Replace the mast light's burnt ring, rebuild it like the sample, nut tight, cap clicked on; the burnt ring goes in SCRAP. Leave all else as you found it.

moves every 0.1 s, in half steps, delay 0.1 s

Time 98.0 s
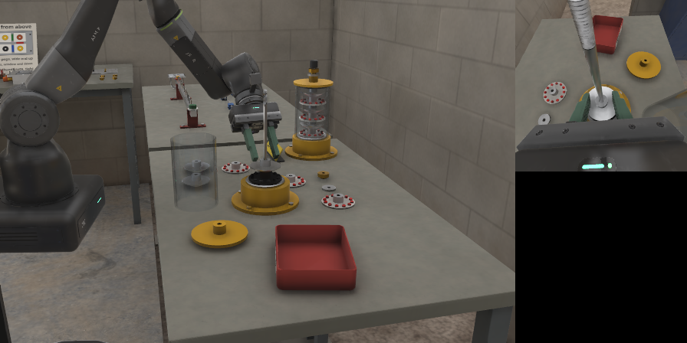C520 R504592528524571433406500466040e435479552

hold
hold
R497498501500500500472
hold
hold
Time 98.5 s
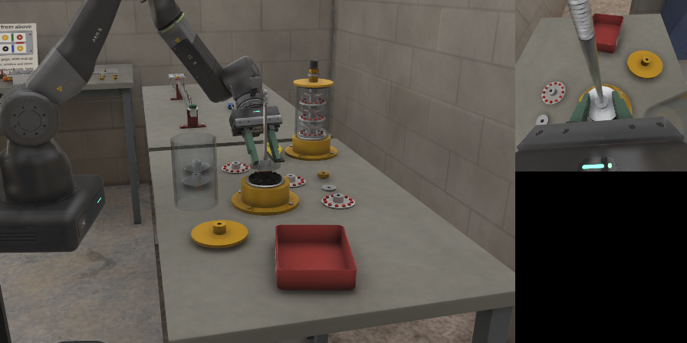C520 R504593528524571433406500466040e437480552

hold
hold
hold
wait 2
R498478499
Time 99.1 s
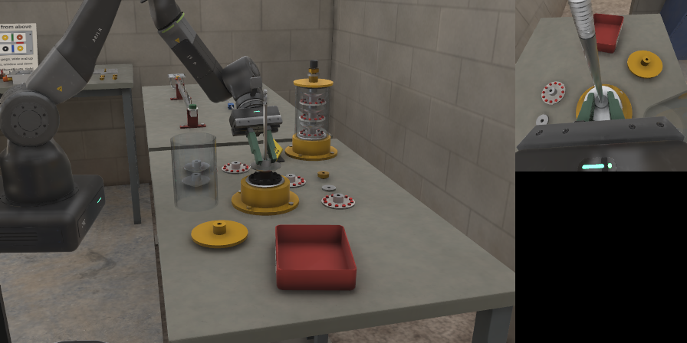C520 R504593528524571433406500466023e437480552

R498454499
R498428499
R499408497
R498398499
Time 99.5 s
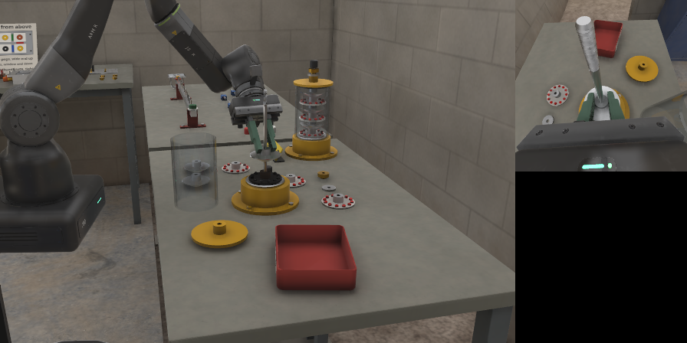C520 R504587528524571434406500466023e431475550

R498394499
R498394499
R498396499
R498404499
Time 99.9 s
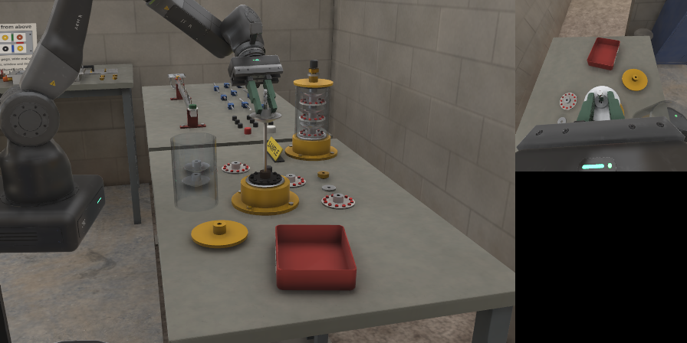C520 R504562528524571434406500466023e419468545

R498416499
R494430501
R492442509
R481458529
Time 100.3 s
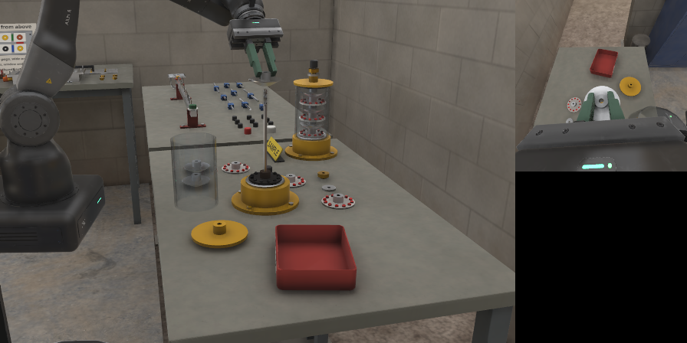C520 R504543528524571434406500466023e411464541

R471472548
R465490558
R464510560
R467542555
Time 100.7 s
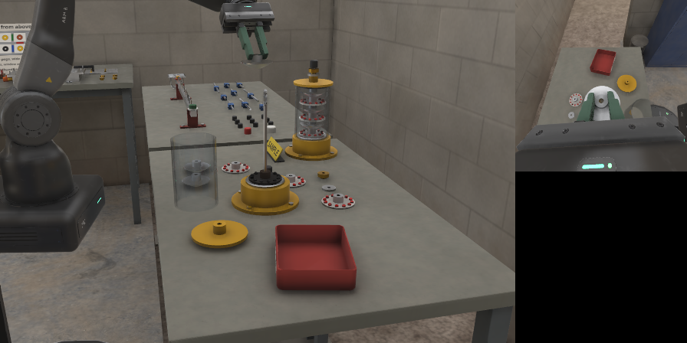C520 R498537537524571433406500466023e406463543

R471570548
R478588538
R480596530
R485600523
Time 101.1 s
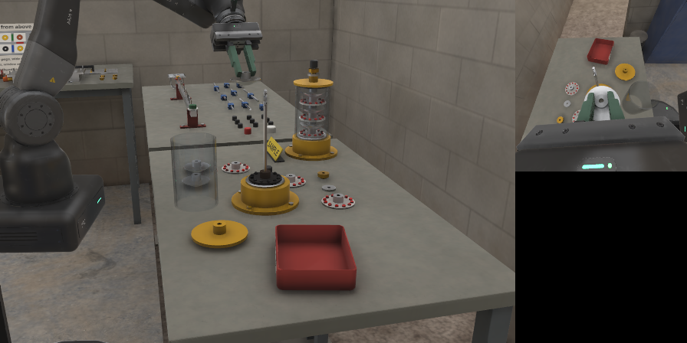C520 R492551548524570433406500466023e408465549

R487600520
R489602517
R489602514
R490602512
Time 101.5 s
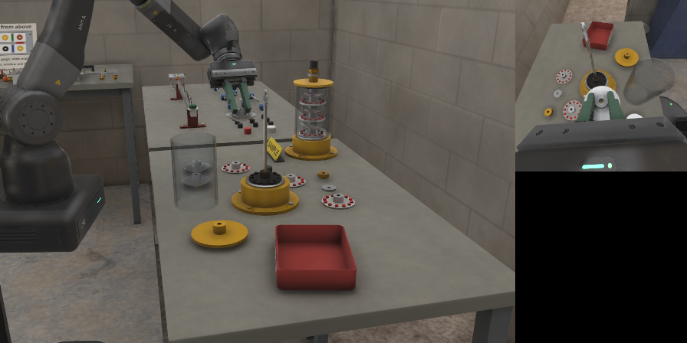C520 R490570553524570433406500467023e417471559

R491600511
R492600509
R493596510
R494578506
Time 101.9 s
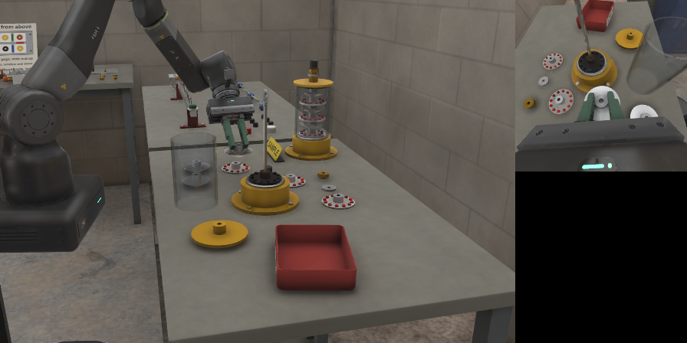C520 R488593556523571433406500467023e427481570

R496556499
R497538498
R498528499500500500517
R498514499
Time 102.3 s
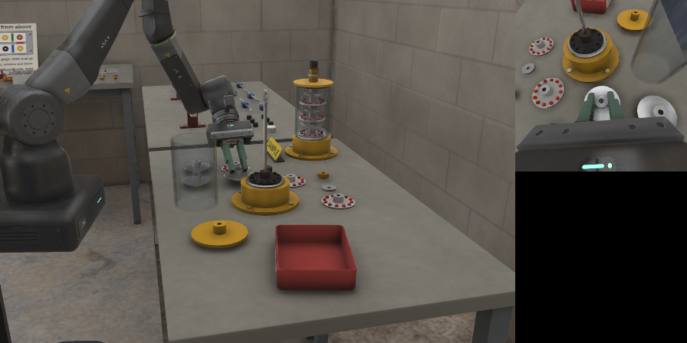C520 R487609557524571433406500466023e434489576

hold
hold
hold
hold
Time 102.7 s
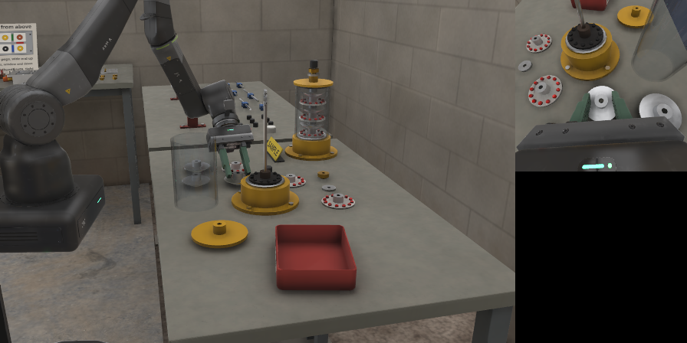C520 R487612557524570433406500466040e435491577

hold
hold
R498476503
R497452505501500498493
R502440497
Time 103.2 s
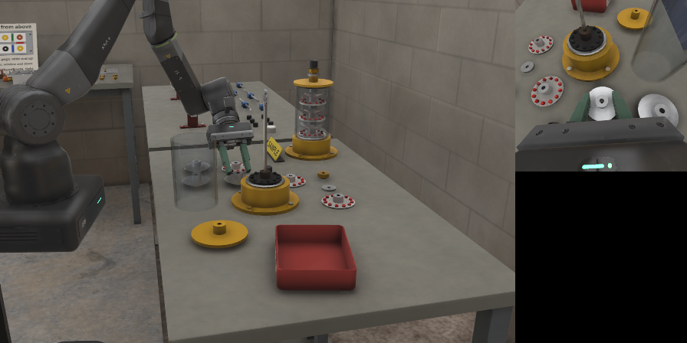C520 R487609558524571433406500466040e434489576

R515440481500500500500
R536444456
R548450433
R546466425
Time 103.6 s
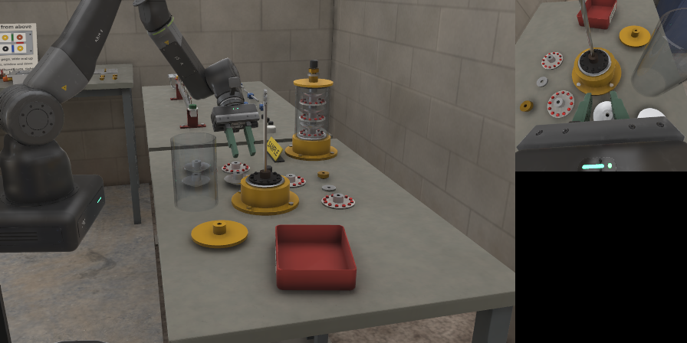C520 R492596552524571433406500466033e430482568

R541482426
R532496428
R525508433
R516516446
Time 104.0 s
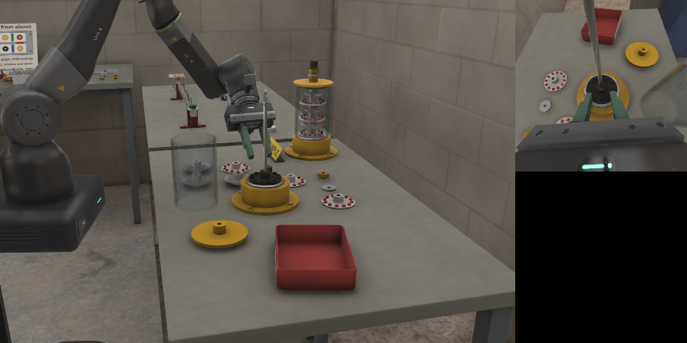C520 R501594536524571433406500467033e434480558

R511522462
R506526476
R503526485
R500516493
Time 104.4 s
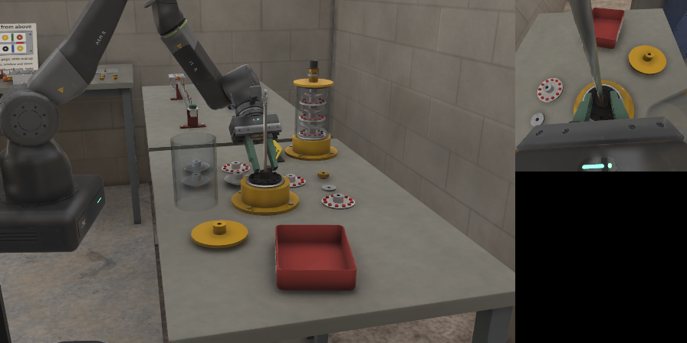C520 R504599528524571433406500466033e439482554

hold
hold
R498498499500500500479
hold
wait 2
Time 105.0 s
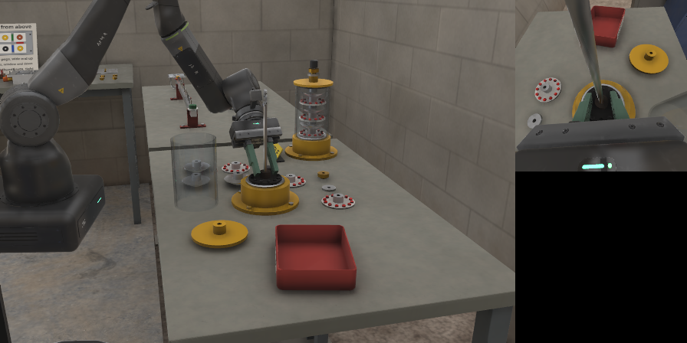C520 R504601527524571433406500466033e441484554

hold
hold
hold
hold
R498476499
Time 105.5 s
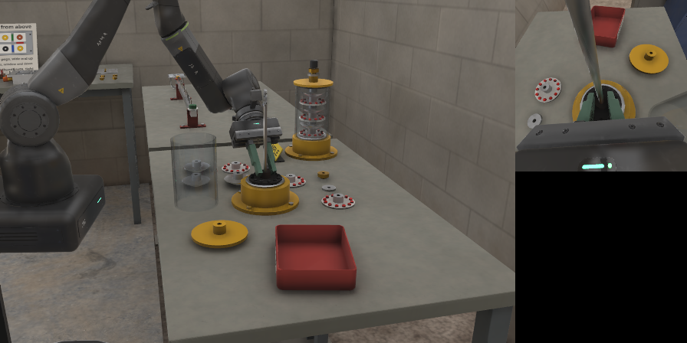C520 R504601527524571433406500466022e441484554

R498452499
R497424501
R498404499
R498392499
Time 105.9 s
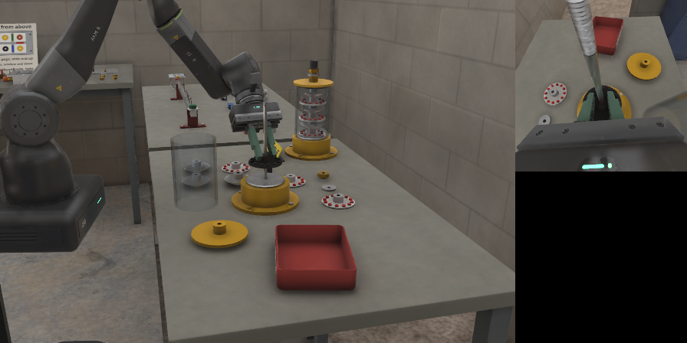C520 R504591528524571433406500466022e435478552

R498390499
R498390499
R498390499
R498396499
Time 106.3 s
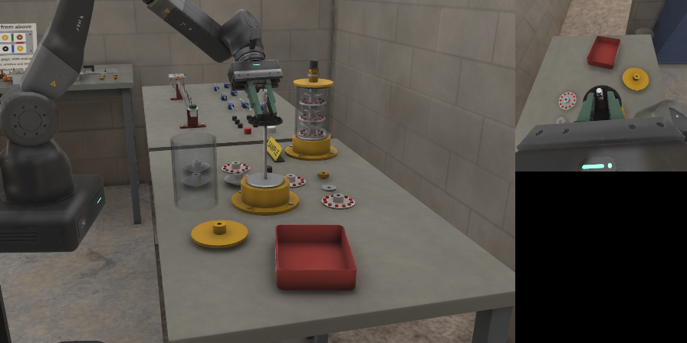C520 R504564528524571434406500466022e421469546

R498406499
R499420497
R501436491
R505452470
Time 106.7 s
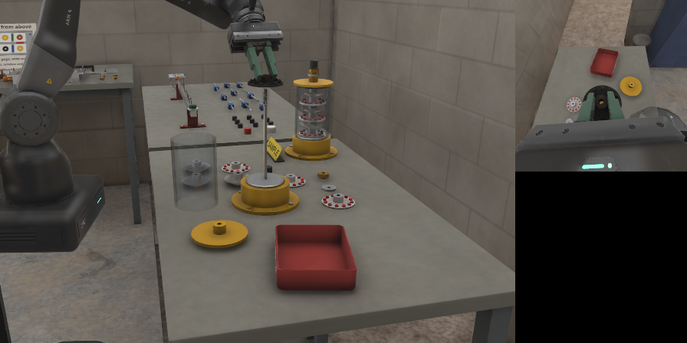C520 R504546528524571434406500466022e412464542

R513466447500498500500
R521480420500496500500
R524494404
R527506396498496499500
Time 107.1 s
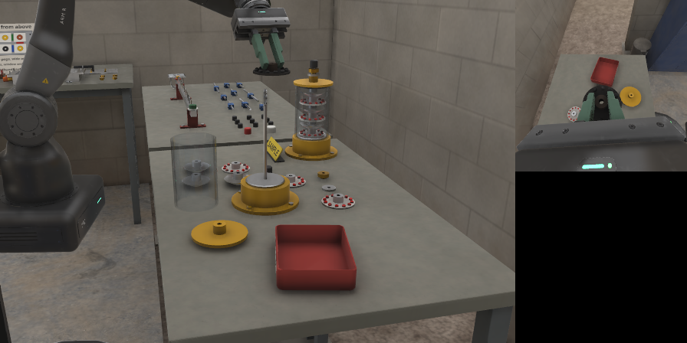C520 R507539517525571434406500465022e410463537

R527512396498494499500
R526522398
R527530400501496498500
R526542405500494500500
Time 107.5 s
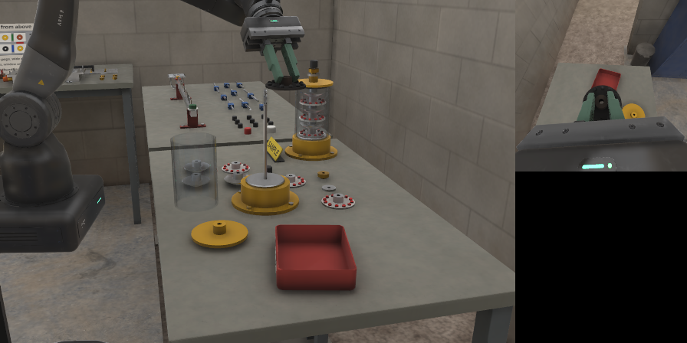C520 R513542494526571435407500462022e414464530

R523554410498494499500
R522568419498494499500
R518578428
R515588440500496500500
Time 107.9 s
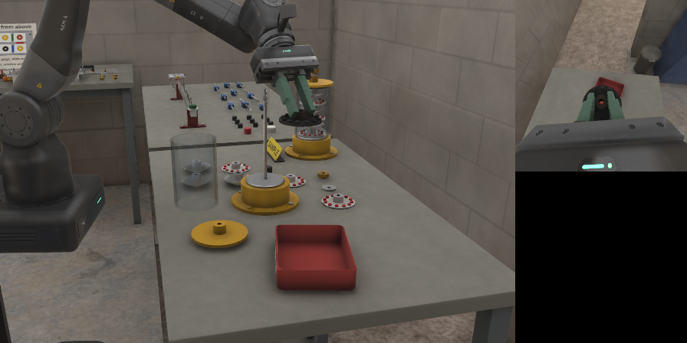C520 R519555472529571436409500458022e423468523

R514594449501494498500
R511598457
R509600461500496500500
R508600465500496500500
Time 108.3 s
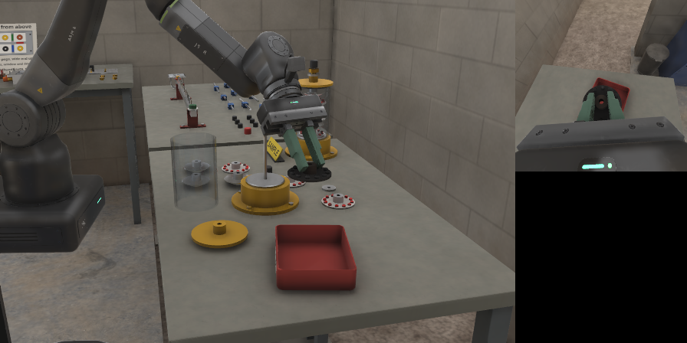C520 R523577460531571437410500456022e436475516

R505596470500496500500
R502578482
R500556493
R498528499
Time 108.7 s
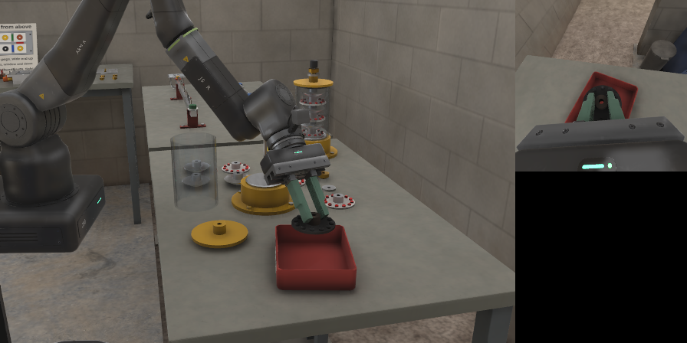C520 R524595455532571437411499454022e447485508

R499506502
hold
hold
hold
hold
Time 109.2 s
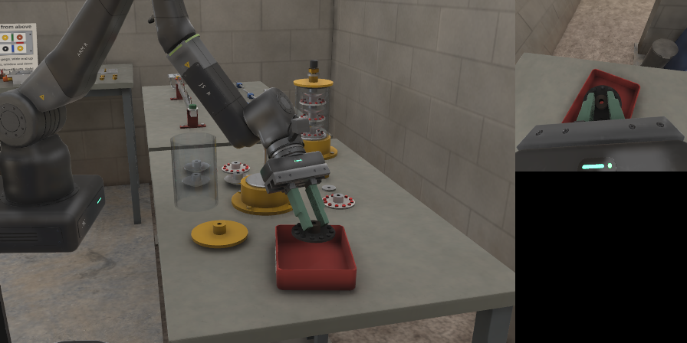C520 R524598455532571437411500454022e449487507

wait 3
R499522502
R499548502
R499556502
R497548501501498498500
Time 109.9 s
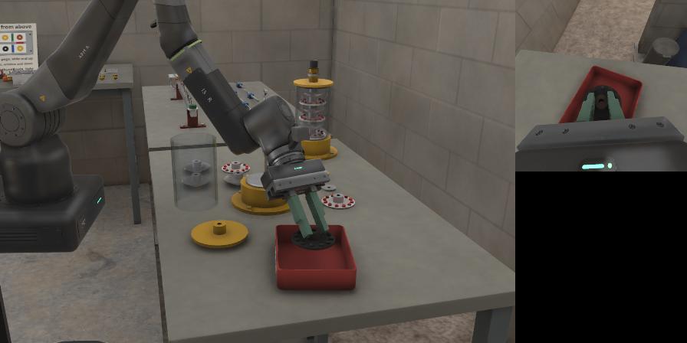C520 R524604455532571437411499454022e452490506

R497536501
R496526502500500500511
R498514503
hold
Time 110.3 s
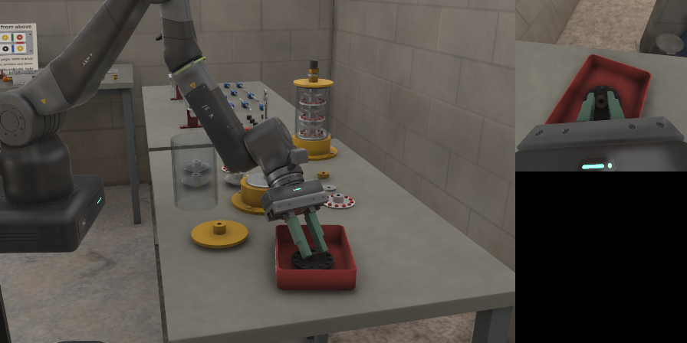C520 R524612455533571438412500453022e456496503

hold
hold
hold
R499474502
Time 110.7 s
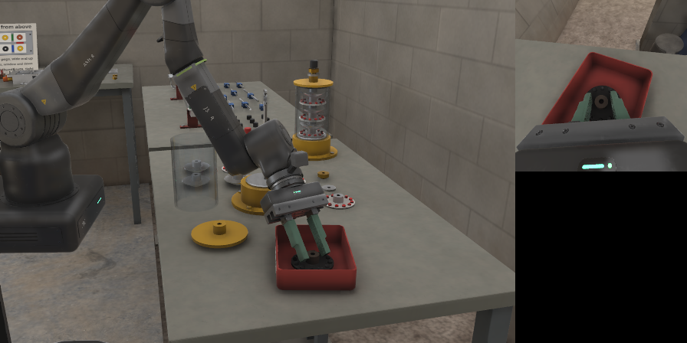C520 R524613455533571438411500454033e456496503

R498450503
R497432505
R504422505
R523418505500502500500
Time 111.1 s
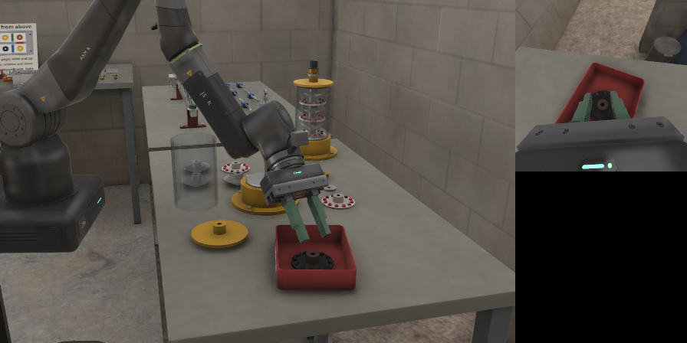C520 R524604455533571438412500453033e452490506

R543422504500504500500
R563428505498504499500
R574434510498504499500
R577440521500506500500
